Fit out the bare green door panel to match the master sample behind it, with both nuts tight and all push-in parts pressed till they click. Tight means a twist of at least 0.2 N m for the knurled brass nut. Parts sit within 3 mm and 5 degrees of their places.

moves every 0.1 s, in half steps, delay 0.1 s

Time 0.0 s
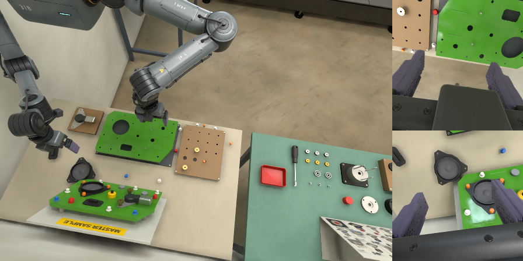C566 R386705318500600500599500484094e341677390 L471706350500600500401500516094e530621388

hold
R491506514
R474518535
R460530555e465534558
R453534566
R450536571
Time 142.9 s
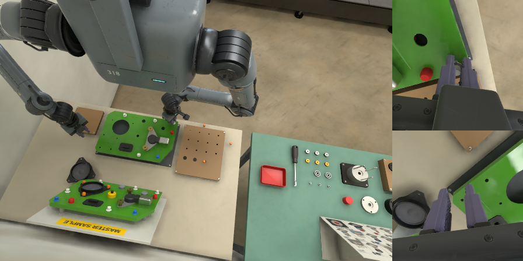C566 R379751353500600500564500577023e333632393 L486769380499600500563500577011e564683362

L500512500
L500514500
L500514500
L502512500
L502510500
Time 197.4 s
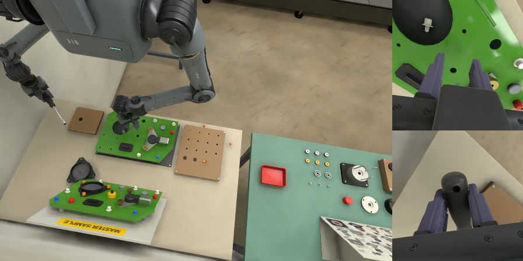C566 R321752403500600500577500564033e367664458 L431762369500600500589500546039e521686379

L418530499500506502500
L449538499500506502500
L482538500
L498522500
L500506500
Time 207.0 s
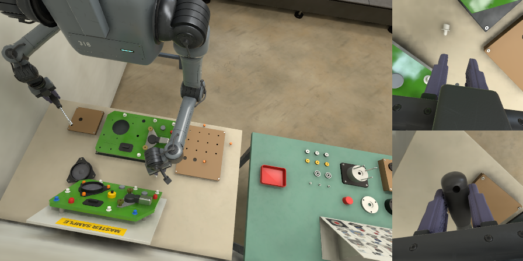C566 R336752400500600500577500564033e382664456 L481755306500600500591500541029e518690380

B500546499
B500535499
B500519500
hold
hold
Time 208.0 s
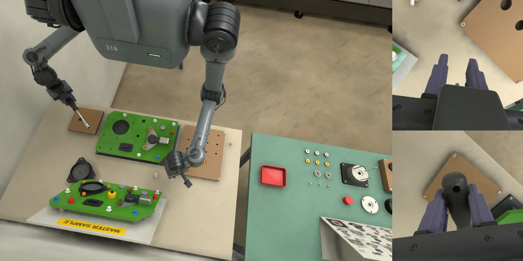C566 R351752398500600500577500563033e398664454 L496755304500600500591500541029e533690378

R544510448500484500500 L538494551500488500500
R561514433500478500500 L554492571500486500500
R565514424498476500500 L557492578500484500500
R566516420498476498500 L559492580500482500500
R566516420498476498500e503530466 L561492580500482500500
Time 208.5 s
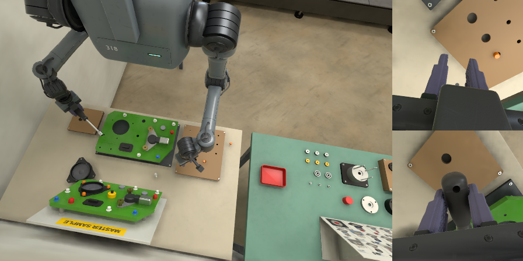C566 R367756380500600501563499578033e399670447 L510753323500600499584501554029e540685399

R566514420498474500500e501528465 L561492580502484500500
R568514422498474500500e491524463 L558492582502484500500
R566514422498476500500 L555494579500484500500
R568516422498476498500 L554494573500484498500
R568516420498474498500 L543494556500488500500
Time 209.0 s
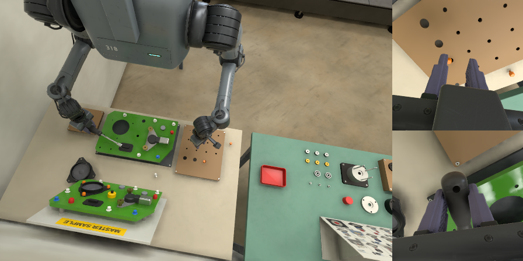C566 R384759360500600500545500589033e397676439 L524751343500600500576500565029e552674416

R564514420498476500500 L529496539500492500500
R566514422498476500500 L514498519500496500500
R568514422498474498500
R564514420500476498500
R566516420500476498500
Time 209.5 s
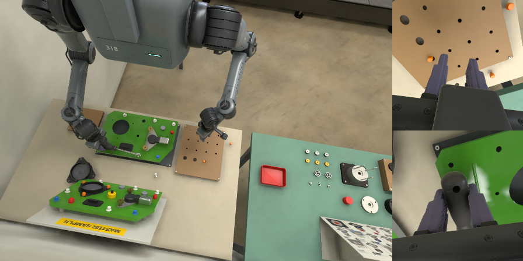C566 R404764336500600500520500598033e390685417 L529750350500600500572500569029e563665422

R568520422498476498500
R562526427498476500500
R549544441498478498500
R535560460498482498500
R516556483
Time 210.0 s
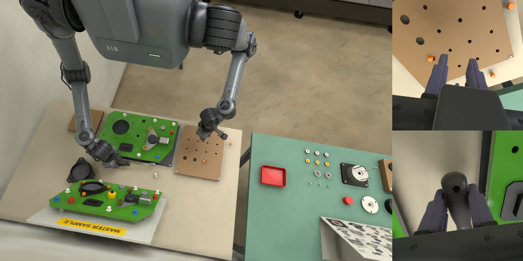C566 R419775319500600500498500600033e387688393 L529750350500600500572500569029e563665422

R505540495500496498500
R505522495500486498500
R511506488498474500500
R513500486500470500500
R517498487500470498500
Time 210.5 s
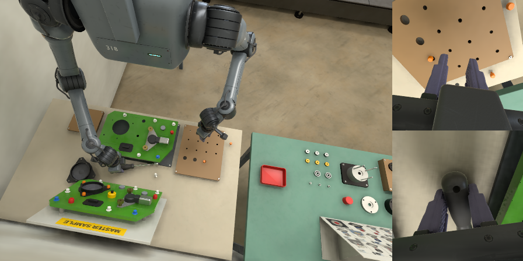C566 R421781316500600500484500599033e385688387 L529750350500600500572500569029e563665422

R521500486500470498500
R523500489500468500500
R527502489500468500500
R529504490500470498500
R533502491500470498500
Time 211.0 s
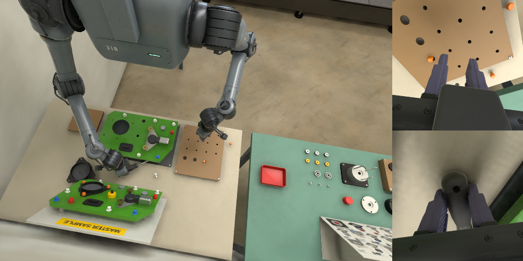C566 R427782313500600500455500589033e386687379 L529751350500600500572500569029e563665422

R534500493500468500500
R538500496500468500500
R542500497500470498500
R543500499500470498500
R544500503500468500500
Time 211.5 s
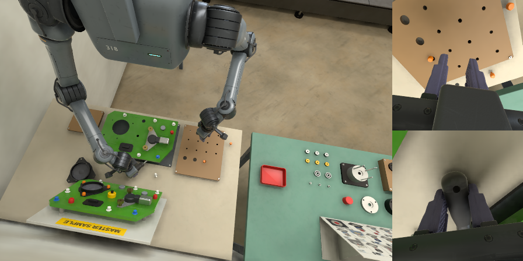C566 R438782311501600500430500572033e389686371 L529750350500600500572500569029e563665422

R546498504500468500500
R544498505502472498500
R528498502502482498500
R510500502
R500500502500500500500
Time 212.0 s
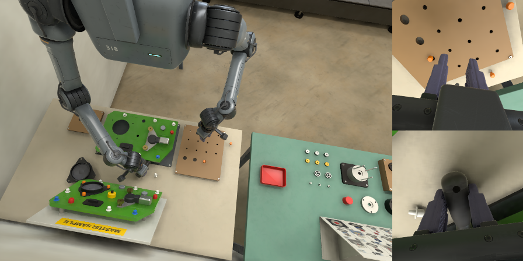C566 R448782312501600501415500553033e394685365 L529750350500600500572500569029e563665422

hold
R498500500
R489500502
R479500504500498500500
R474500505
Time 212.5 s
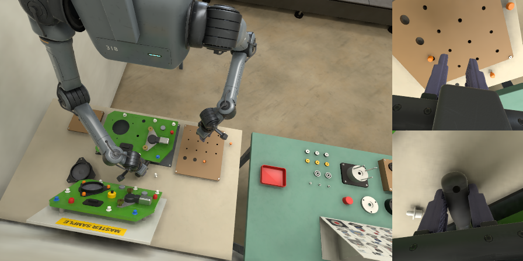C566 R445782313500600500415500553033e392685366 L529750350500600500572500569029e563665422

R474498505
R476498505502498500500
R474500507e485500513
R476500505500498498500e485500515 Le489502506
R474500505
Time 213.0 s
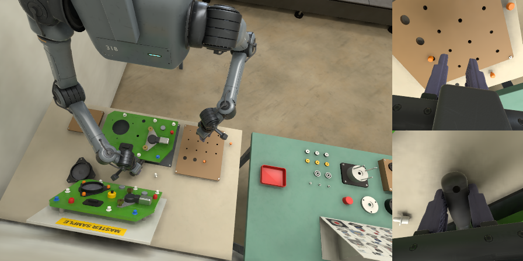C566 R439782314500600501415500552033e388685368 L529750350500600500572500569029e563665422

R472500504500498500500
R476500505
R476500505500498500500
R474500505
R474500505502498500500
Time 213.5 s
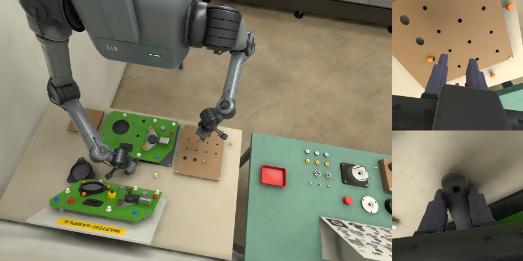C566 R431782316500600500414500550033e382684371 L529751350500600500572500569029e561665423

R474500505
R474498505500498500500
R474500507
R476500505
R477500503500498500500
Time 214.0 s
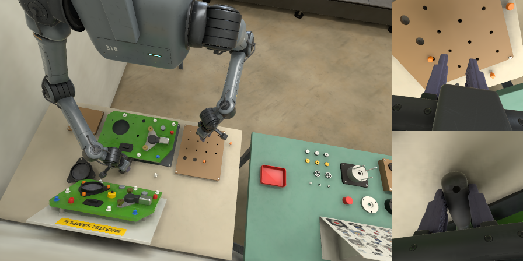C566 R425782317500600501413500549033e378683373 L529751350500600500572500569029e561665423

R474500505
R474500507
R474498505502498498500
R474498505
R475500503500498500500
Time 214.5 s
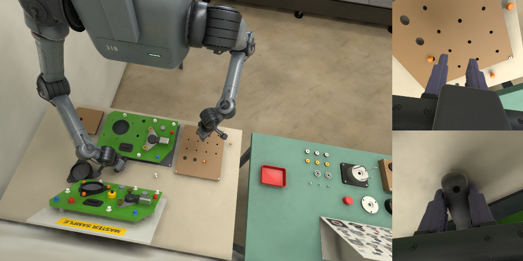C566 R418782318501600501412500548033e374682374 L529751350500600500572500569029e561665423

R474500505
R476500505500498500500
R474500505
R474500507500498500500
R474500505
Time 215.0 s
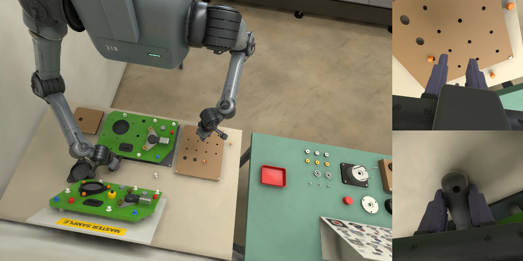C566 R411782320500600501411500546033e369680376 L529751350500600500572500569029e561665423

R474500505500498500500
R476498505
R476500507502498500500
R478500506
R500498498
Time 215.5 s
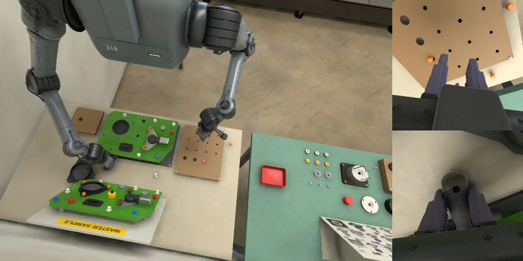C566 R403782321500600501411500545033e364678378 L529751350500600500572500569029e561665423

R524500495
R534500493500502498500
R530500492500506500500
R506500491500516500500
R484498490500526500500e506506511
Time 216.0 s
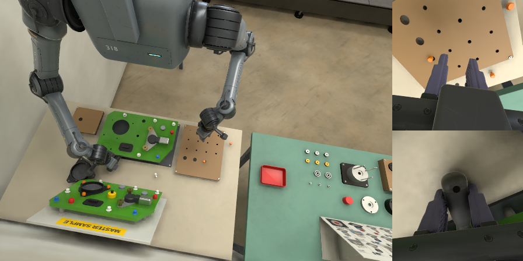C566 R409782319500600501414500550033e368680376 L530750350500600500572500569029e561665423

R471498492500530500500
R475500493500532500500
R479500493500532500500
R480500498500530500500
R482500500500532500500
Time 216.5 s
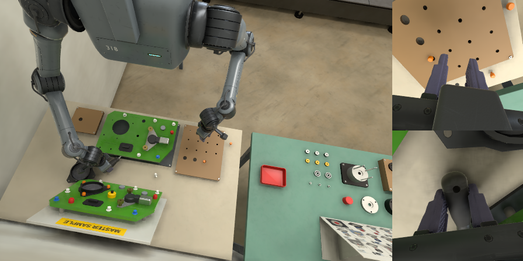C566 R403782317500600500430500572033e368680379 L529750350500600500572500569029e561665423

R485498501500532500500
R489500504502532498500
R491500506502532498500
R492500507500530500500
R496500509500530500500
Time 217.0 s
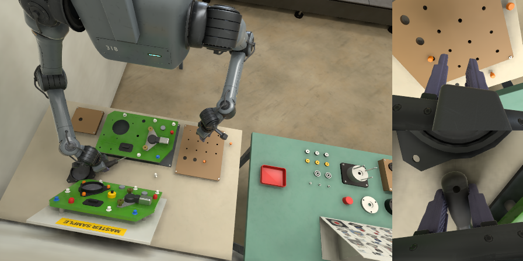C566 R399782318501600501456500590033e369682383 L529750350500600500572500569029e561665423

R500498510500532500500
R504498511500532500500
R508498512500532500500
R510498512500530500500
R512498513500530500500
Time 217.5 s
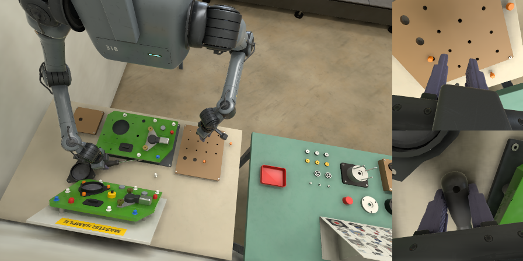C566 R400782321500600500485500599033e372683389 L529751350500600500572500569029e561665423

R514494513500530498500
R510468508500518498500e518506528
R505440505500508500500e520506533
R508428520500512500500 L500500500
R517430545500522500500
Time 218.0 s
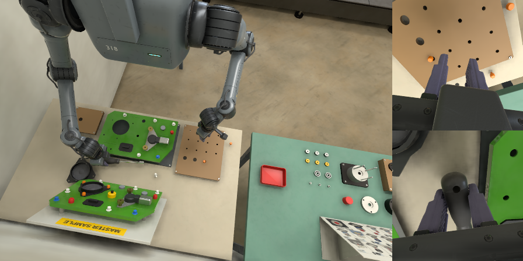C566 R403770325501600500506500600033e378685400 L529751350500600500572500569029e561665423

R524446570502528500500
R529466586502528500500
R534480591502528500500
R533484593500528500500
R536486591500528500500
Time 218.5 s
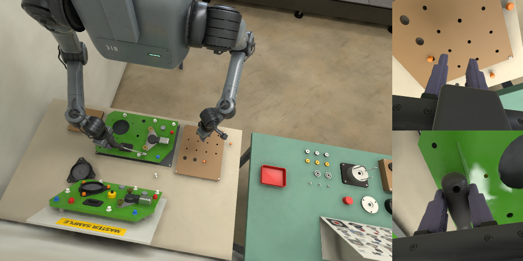C566 R411761348500600500533500594033e381681423 L530750350500600500572500569029e561665423

R535486593500526498500
R536488591500526498500
R534488591500528500500
R536486589500528500500
R536486589498526498500
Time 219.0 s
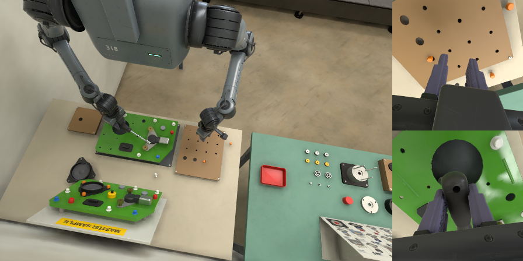C566 R420757371500600500555500583033e366669431 L529751350500600500572500569029e561665423

R533488587498526498500
R527492583500524500500
R525496567502518500500
R517500546502512500500
R509502524500506498500
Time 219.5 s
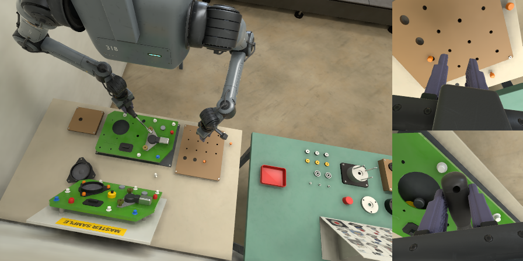C566 R428755393500600500573500569033e351664419 L530750350500600500572500569029e561665423

hold
R500500500500502500500
hold
hold
R472504488498494500500
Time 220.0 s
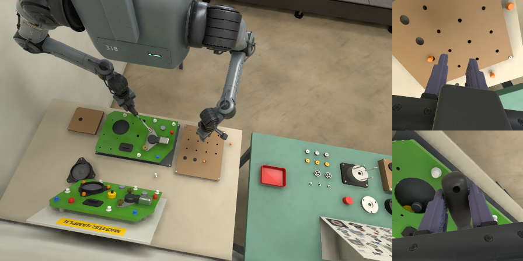C566 R428755394500600500574500568033e351664419 L530750350500600500572500569029e561665423

R440508473498488500500
R417510466500484500500
R410510462500482500500
R408510462500480498500
R408512460500480498500
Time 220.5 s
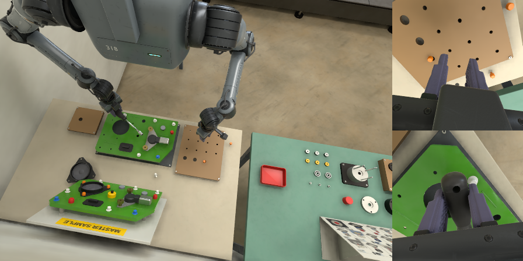C566 R409758386500600500564500577033e344655423 L530750350500600500572500569029e561665423

R408512462500482500500
R410512461500482500500
R408512460500480500500
R408512460500480500500
R408510460500482500500
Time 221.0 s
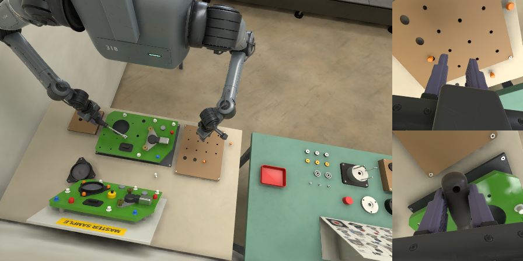C566 R384762375500600500548500588033e335646416 L530750350500600500572500569029e561665423

R410510461498482500500
R410512461498482500500
R408512460500482500500
R408512460500482500500
R410512461500482500500
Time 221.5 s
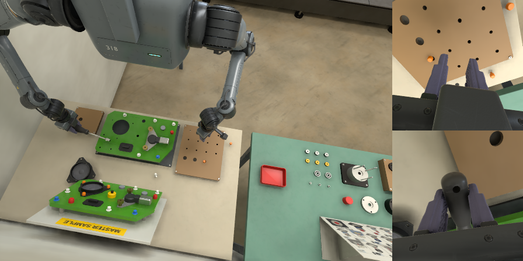C566 R358765363501600500531500595033e330641410 L530750350500600500572500569029e561665423

R410516462500480500500
R416524464500482500500
R434544472500484500500
R457560481500488500500
R482556490498494500500
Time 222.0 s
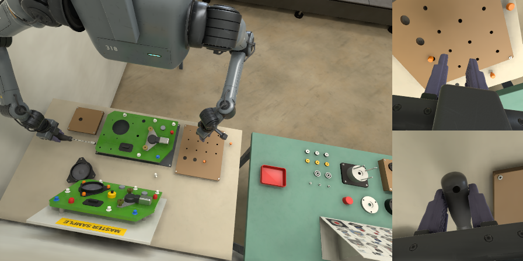C566 R336775354501600501514499599033e333649402 L529750350500600500572500569029e562665423

R498540498
R525520499
R548506494
R559502494
R559502494
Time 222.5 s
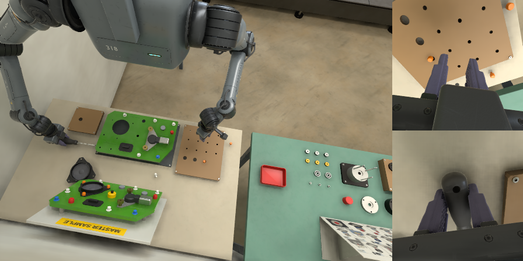C566 R342781352501600500513500599033e337654402 L530750350500600500572500569029e561665423

R559500494
R560500494
R560500494
R559500494
R557502494
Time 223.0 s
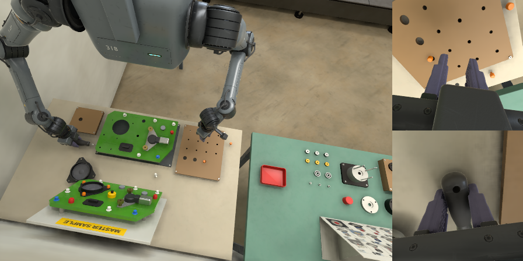C566 R359781351501600500513500599033e340658402 L530750350500600500572500569029e561665423

R559504494
R559502492
R555500493
R533498497
R511498498
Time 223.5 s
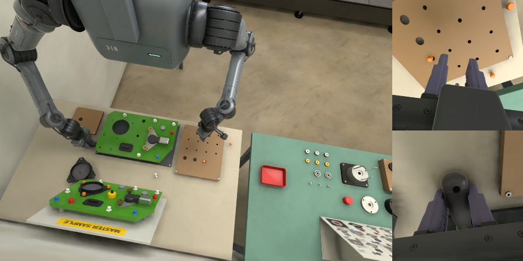C566 R374782349501600500513500599033e344663402 L530750350500600500572500569029e561665423

hold
hold
R501500506500498498500
R501500515500494500500
R503500517500494500500
